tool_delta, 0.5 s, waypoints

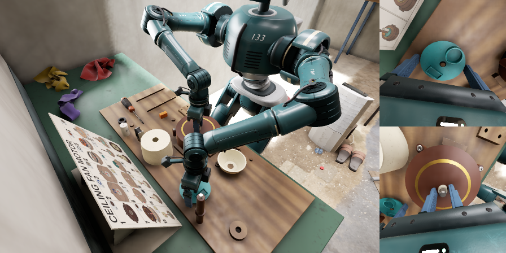R 26 578 575, 0 100 0, 35 0 94, 30. L 11 632 346, 1 100 0, 34 -1 94, 110. Base. Camera 1485, -1 71 71, 100 1 0

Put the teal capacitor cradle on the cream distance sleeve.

L500500502500500500488 B500500500
